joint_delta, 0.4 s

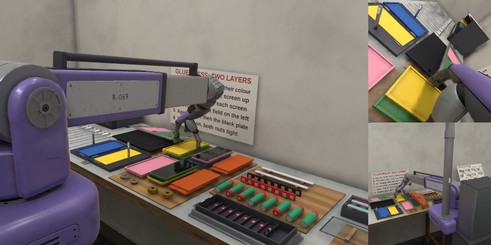R joints -12 84 216 33 -75 -86, 727 244 850, 7 -6 -100, 0 100 -6, 88, tips 15 -5 122, 24 98 121, 6 99 123, -8 31 78, -18 32 70. Torso joints 633. Base. Camera -128 -519 1237, 71 65 -27, 68 -73 2

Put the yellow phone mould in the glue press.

R496491497533484513501t500500500i500500500m500500500r500500500l500500500 B500500500
